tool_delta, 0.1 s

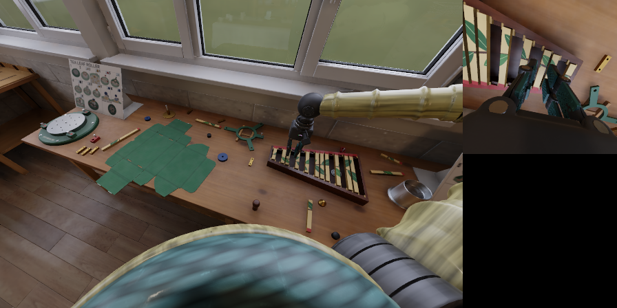R 277 558 501, 0 100 -1, -95 1 32, 21. Base. Head -15 49. Camera 1394, 0 76 65, 100 0 0

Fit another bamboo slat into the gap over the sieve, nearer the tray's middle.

R500500500 B500500509
